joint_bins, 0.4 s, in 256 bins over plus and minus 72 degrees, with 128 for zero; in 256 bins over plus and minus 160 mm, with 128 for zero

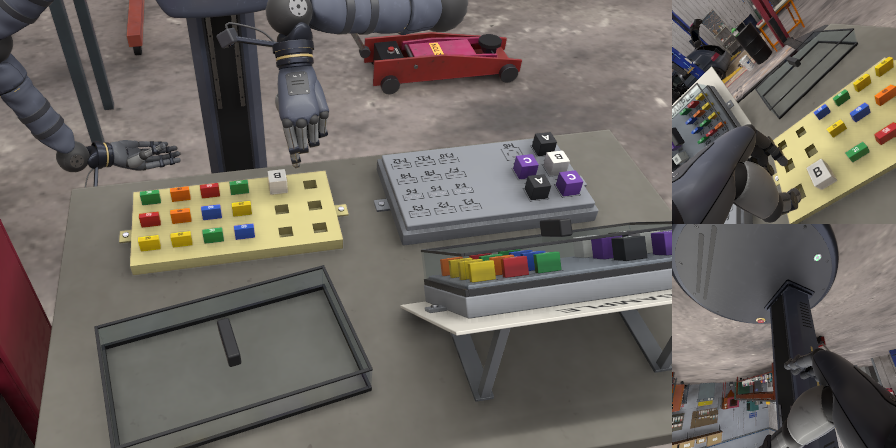R joints -1 53 -84 74 -29 54 -128, 60 -171 604, 5 98 20, -57 19 -80, 96, tips 15 -12 123, 21 106 124, 4 106 125, -13 107 122, -28 104 102. L joints 72 32 -72 111 41 -90 70, 554 77 957, 4 0 -100, -100 2 -4, 19, tips 15 -23 124, 15 -71 126, 6 -43 74, -10 -40 66, -22 -39 59. Torso joints 666. Base. Camera 1436 -36 1666, -70 15 -70, 20 98 0

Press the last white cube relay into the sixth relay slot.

128 128 128 128 128 128 128 255 128 128 128 128 128 128 128 128 128 128 128 128 128 128 128 124 121 122 123 120 132 133 51 128 128 128 128 128 128 128 128 128 128 128 128 128 128 128 128 128 128 128
